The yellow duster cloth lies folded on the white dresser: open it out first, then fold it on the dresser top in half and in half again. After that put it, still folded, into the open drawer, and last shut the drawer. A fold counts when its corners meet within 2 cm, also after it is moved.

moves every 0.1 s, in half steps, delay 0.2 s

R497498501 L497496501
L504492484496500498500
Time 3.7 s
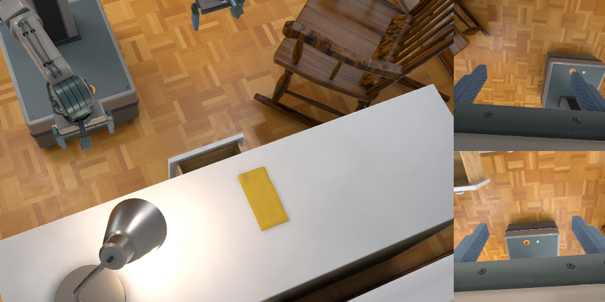C567 R444817393500600500408500461110e391770467 L523809478500600500408500461110e498788559

L511486456493500496500
L519478427489500495500
L526472404486500493500
L531464390484500492500
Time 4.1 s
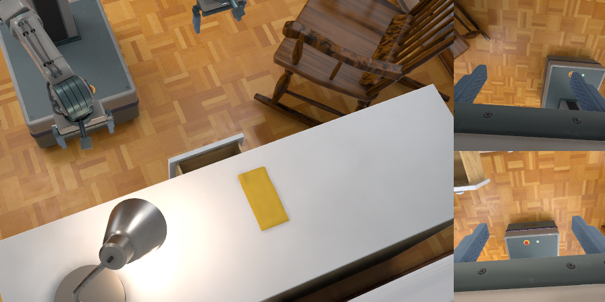C567 R444817393500600500408500461110e391770467 L524808474501600498408500461110e498788556

L533458387482500491460
L532450388481500493460
L530444392483500494460
L530436396486500493460
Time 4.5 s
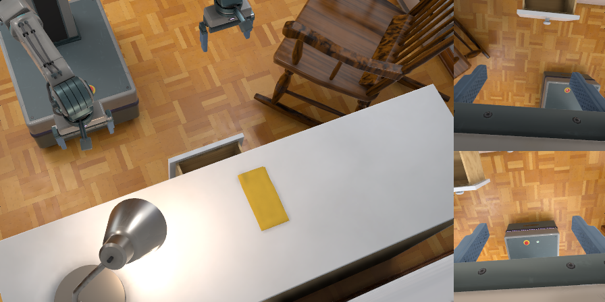C567 R444817393500600500408500461110e391770467 L530803456505599489408500461110e496787541

L528428400488500494460
L526422404489500495500
L525420407491500495500
L525418407491500495500
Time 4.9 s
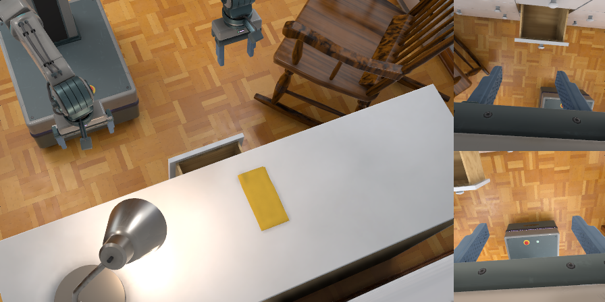C567 R444817393500600500408500461110e391770467 L535792438508598481408500461070e496781524

L526418408491500495500
L526418408491500495500
L524418409491500495500
L524418409491500495500
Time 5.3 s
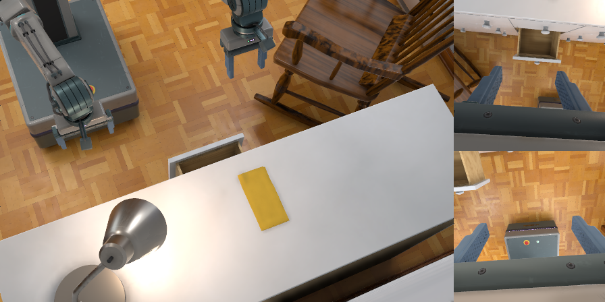C567 R443817393500600500408500461110e391771467 L540779422510597476408500461066e497771508

L524418409491500495500
L524418409489500495500
L525418410489500495500
L525418410491500495500
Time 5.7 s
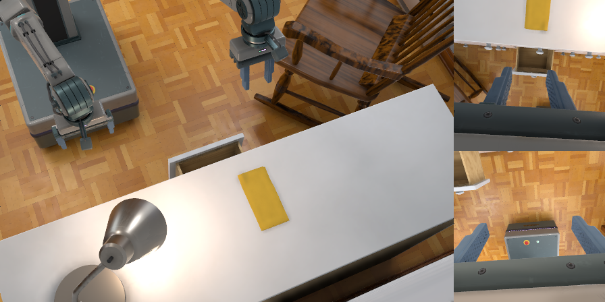C567 R444817393500600500408500461110e391771467 L544766406512595472408500461045e497757494

L525418410491500495500
L522424417491500495500
L517434430
R496496503 L511452452495500497500
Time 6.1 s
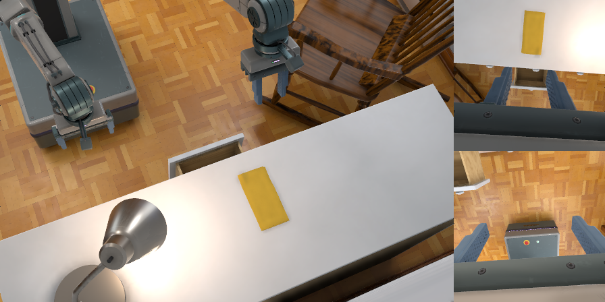C567 R444817393500600500408500461110e391771467 L549753390514593467408500461045e498738483

hold
hold
hold
hold
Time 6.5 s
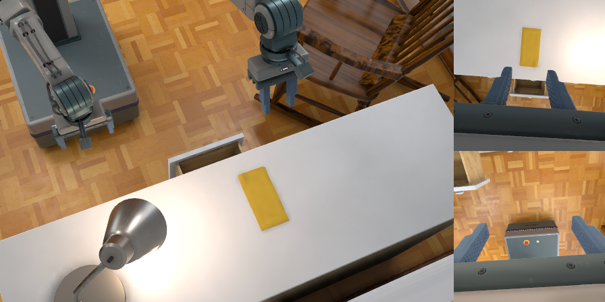C567 R443817393500600500408500461110e391771467 L551746382515592465408500462045e497721477

hold
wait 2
L494494504
L490494506
hold
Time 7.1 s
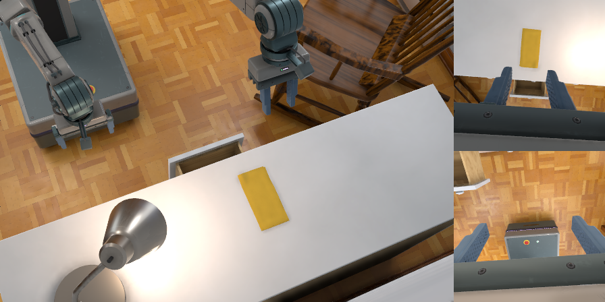C567 R443817393500600500408500461110e391771467 L551746382515592464408500461045e497721477

L493494505
hold
hold
hold
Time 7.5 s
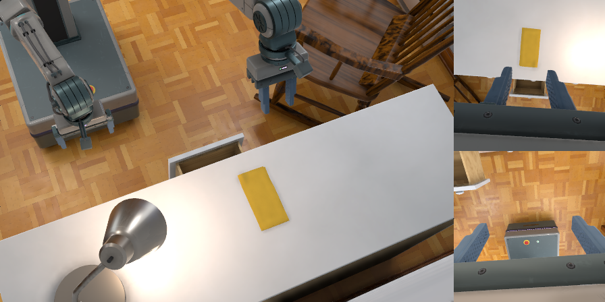C567 R443817393500600500408500461110e391771467 L551746383515592464408500461045e497722477

hold
R497500501 L496500503
R497508501e499506493 L496508503e499504497
R497518501e499516493 L496518503e499514497
R497528501e499530493 L496528503e499526497
R497538501e501538494 L496538503e499534497
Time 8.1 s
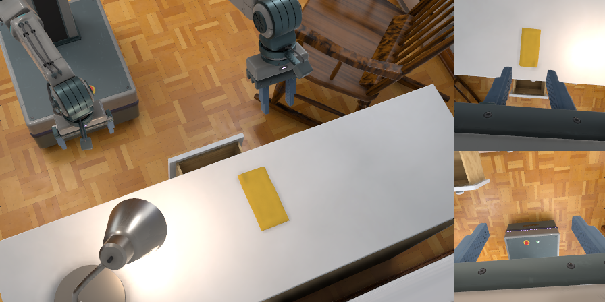C567 R443818393500600500408500461110e391771467 L551747383515592464408500461045e497722477

R497548501e499546493 L496548503e499544497
R497558501e498552495 L496558503e498550499
R496568503e498554495 L496566503e498556499
R496564503e498552495 L495560502e498554499
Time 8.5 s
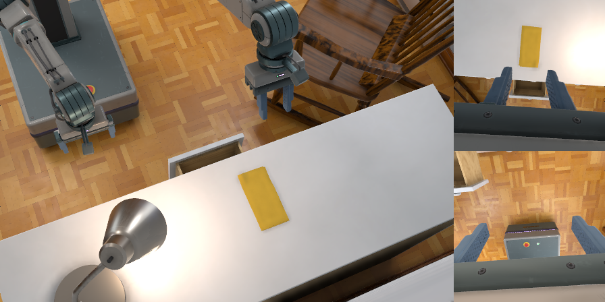C567 R443826393500600500408500461110e391778467 L551755383515592464408500461045e497729477

R497556501e498550495 L495554502e499550497
R497554501e499550493 L495552502e499548497
R497550501e501550494 L496550503e499546497
R499552502e501552494 L496552503e499546497
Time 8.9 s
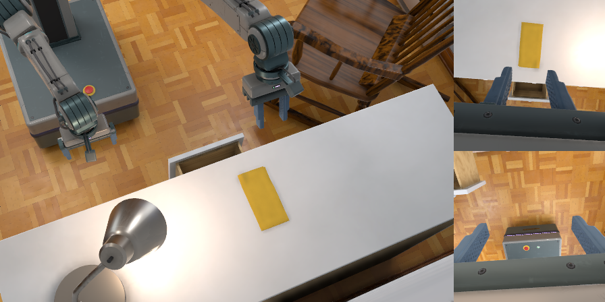C567 R443837393500600500408500461110e391787467 L551765383515592464408500461045e497740477

R499552502e501552494 L496552503e499548497
R499554502e501552494 L496554503e499550497
R497554501e498554495 L496554503e499550497
R497556501e498554495 L496554503e499550497
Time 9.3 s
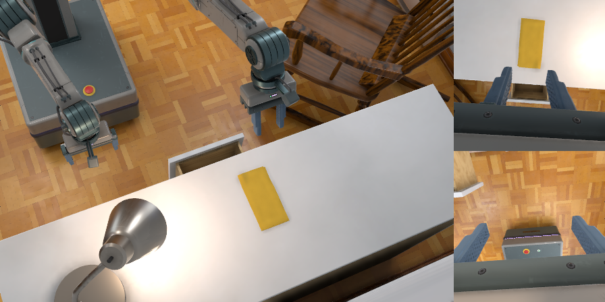C567 R444846393500600500408500461110e391797467 L551775383515592464408500461045e497749477

R496556503e498554495 L496554503e499550497
R496556503e498552495 L496554503e499550497
R497552501e500550496 L496550503e499548497
R497550501e501550494 L496550503e499548497
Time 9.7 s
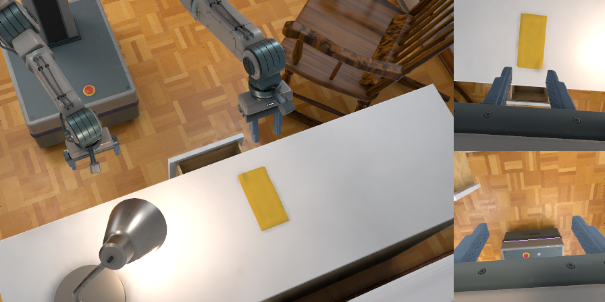C567 R443856393500600500408500461110e391807467 L551785383515592464408500461045e497759477

R497550501e501552494 L496550503e499548497
R497554501e500552496 L496552503e499550497
R497556501e498552495 L496554503e499550497
R499552502e500552496 L496552503e499548497
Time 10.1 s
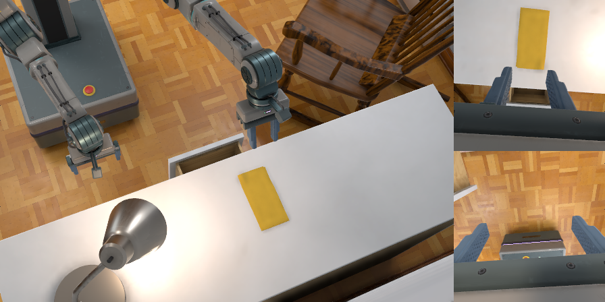C567 R443865393500600500408500461110e391816467 L551794383515592464408500461045e497768477

R497552501e500552496 L496552503e499548497
R499552502e500552496 L496552503e499548497
R497552501e500552496 L496552503e499548497
R497552501e500552496 L496550503e499548497
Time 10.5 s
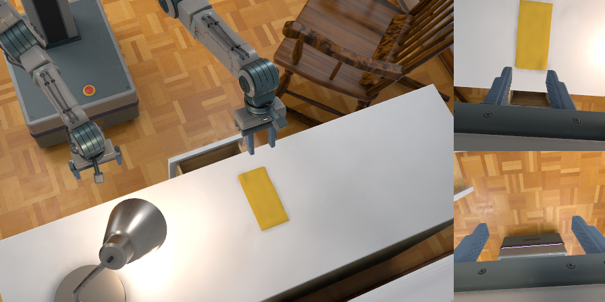C567 R443875393500600500408500461110e391826467 L550804383515592464408500461045e497778477

R497546501e500552496 L497544501e499544497
R497538501e501548494 L497536501e499538497
R499526502e501534494 L496526503e499528497
R499516502e500520496 L496514503
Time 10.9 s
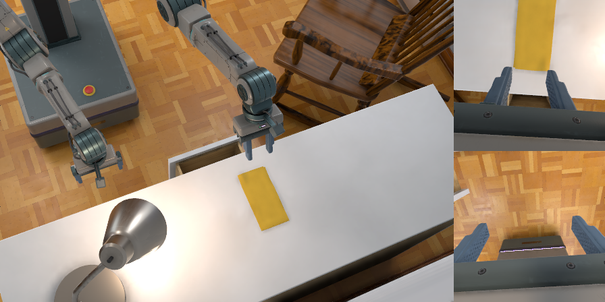C567 R443884393500600500408500461110e391835467 L551812383515592464408500461045e497787477

hold
L496500503
hold
hold
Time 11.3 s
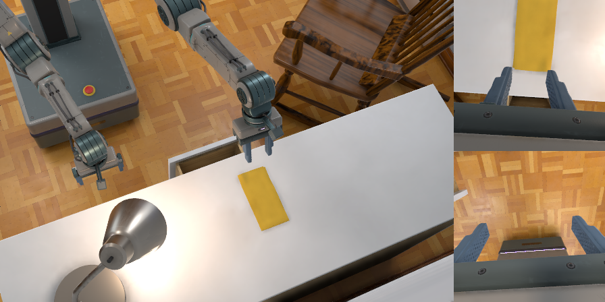C567 R444887393500600500408500461110e392840467 L551815383515592464408500461045e497791477

L496524489493500496460
R497498501 L497550476488502494460
L497572467485502495460
L498578463485502495500
L501572467
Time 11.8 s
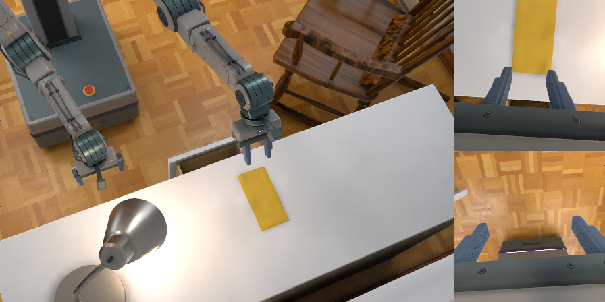C567 R443887393500600500408500461110e391840467 L550819381516591461408500462045e497794477

L503558472493500496474
L502534483
L500516496
hold
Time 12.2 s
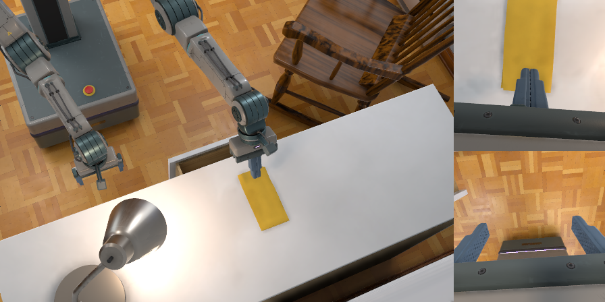C567 R443887393500600500408500461110e391840467 L551832375518588456407500462000e495796477

hold
hold
L496496503
hold
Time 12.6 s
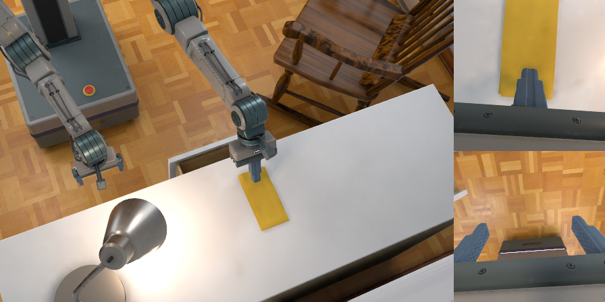C567 R443887393500600500408500461110e391840467 L551834374518587455407500462000e495795477

hold
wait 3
L498494504
hold
hold
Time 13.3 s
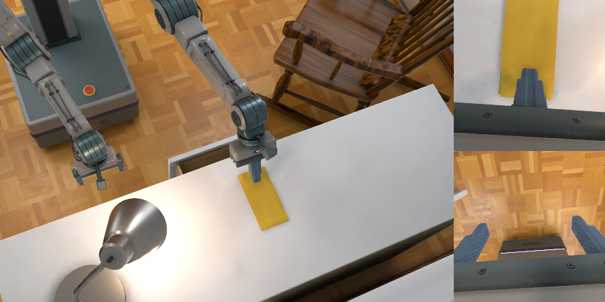C567 R443887393500600500408500461110e391840467 L551834374518587455407500462000e495795476

hold
L498504504
L501510503
L501514503
L498512504
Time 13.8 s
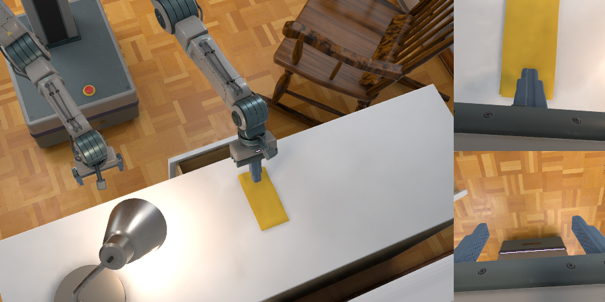C567 R443887393500600500408500461110e391840467 L552834374518587455407500462000e495795476

L496510504
L496508504
hold
hold
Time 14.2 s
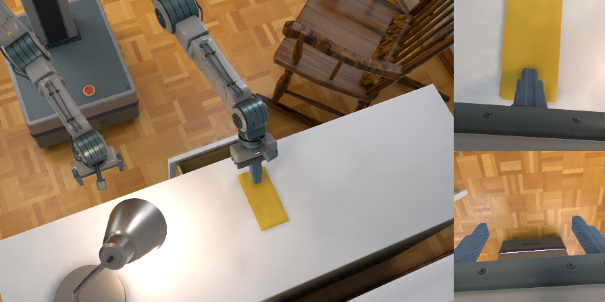C567 R443887393500600500408500461110e391840467 L552837374518587455407500462000e496795476

hold
hold
L491500518
L484500532
L479500546
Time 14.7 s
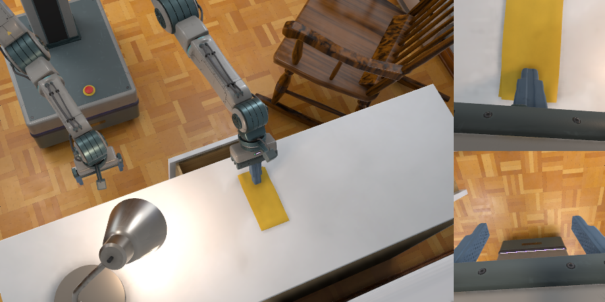C567 R443887393500600500408500461110e391840467 L552837374518587455407500462000e496795477

L477498551
L477498551
L477498546502502501500
L484498532
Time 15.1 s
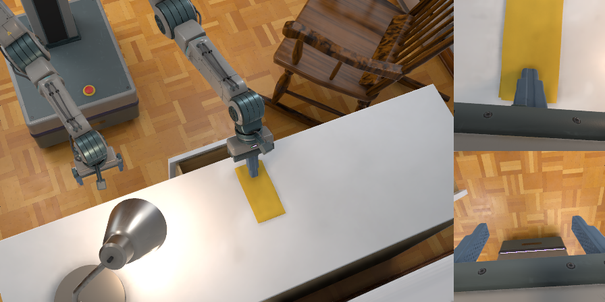C567 R443887393500600500408500461110e391840467 L550837379518587454407500462000e495808481

hold
hold
hold
hold
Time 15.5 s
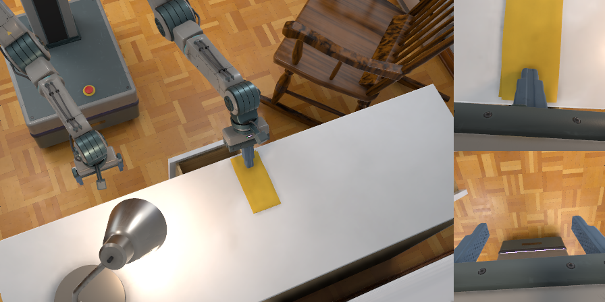C567 R443887393500600500408500461110e391840467 L547837385518587455407500463000e494816485

L504486497501500498530
L511474492
L524470483500498496500
L534476477
L543482472498498495500
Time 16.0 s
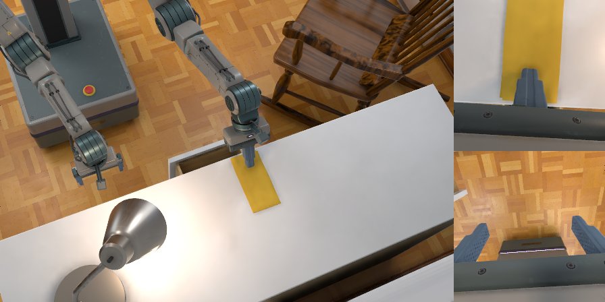C567 R443887393500600500408500461110e391840467 L548836385518588455407500463000e495815484

L546486472498498495500
L537494476
L525502481500498496500
L513510487
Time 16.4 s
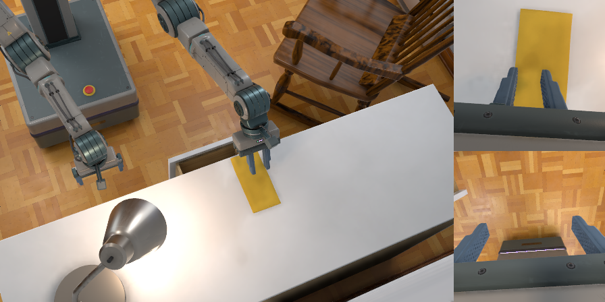C567 R443887393500600500408500461110e391840467 L555833380521587455407502462030e497804481

L505514489
L500516496
L498514499
hold
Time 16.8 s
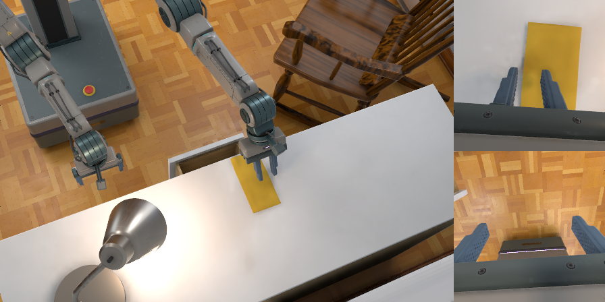C567 R443887393500600500408500461110e391840467 L559835377522587455408504461030e498794478

hold
hold
hold
L494498504500500500496
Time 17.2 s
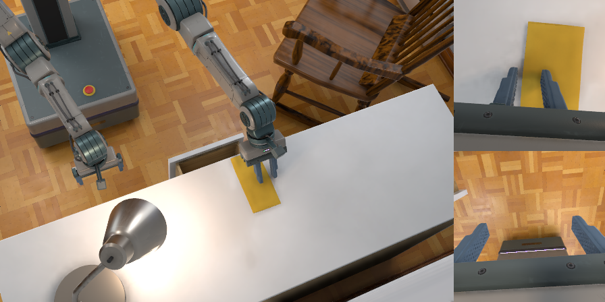C567 R443887393500600500408500461110e391840467 L559837376523586455408504461030e498792477

L492498503501500498491
L490498502
L488498501502500496487
L488500501
L488500501
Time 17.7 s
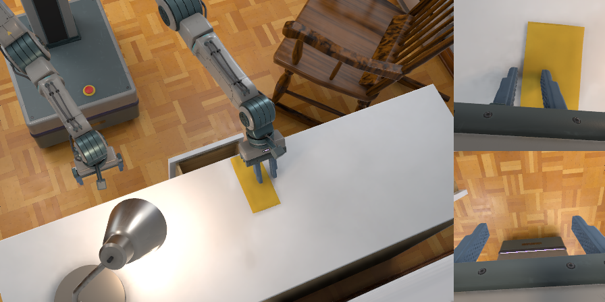C567 R443887393500600500408500461110e391840467 L559837376523586455408505461030e498793477

L492500503501500498500
hold
hold
hold
